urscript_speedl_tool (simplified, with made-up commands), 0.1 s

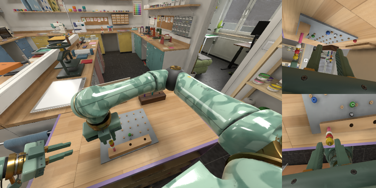R -128 384 170, 0 100 -1, 91 1 41, 25. L -312 441 153, 63 57 53, -64 0 77, 30. Base. Head -25 41. Camera 552, 0 65 76, 100 0 0

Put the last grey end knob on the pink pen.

right: speedl(in_tool([0.024, 0.069, -0.041, 0.00, 0.00, 0.00]), a=5)
right: rq_move(201)
left: speedl(in_tool([0.000, 0.000, 0.000, 0.00, 0.00, 0.00]), a=5)
left: rq_move(184)
set_base([0.000, 0.000, 0.00])
set_head([0.00, 0.00])
